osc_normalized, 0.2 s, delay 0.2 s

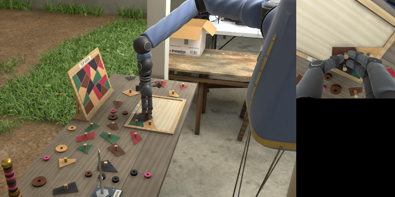R 628 -392 49, -1 0 -100, -32 95 1, 7, tips 0 -16 176, 15 15 178, -15 13 177. Base. Camera 357 1131 966, 15 -87 -48, -99 -17 0

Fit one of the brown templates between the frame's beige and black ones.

[0.000, 0.019, -0.013, 0.000, 0.000, 0.000, 0.93, 0.000, 0.000, 0.000, 0.000, 0.000, 0.000, 0.000, 0.000, 0.000, 0.000, 0.000, 0.000]
